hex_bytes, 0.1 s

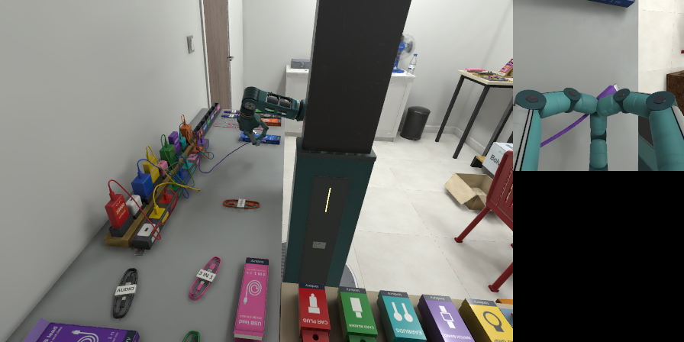R 19 505 1060, 38 90 23, 77 -16 -62, 1, tips 0 -10 136, 5 3 135, -9 5 137. Base. Camera 580, 1 53 85, 100 -1 0

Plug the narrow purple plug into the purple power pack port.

7B175E70E8B67B687FFFF8008008007F37F97F48078007F3800800800
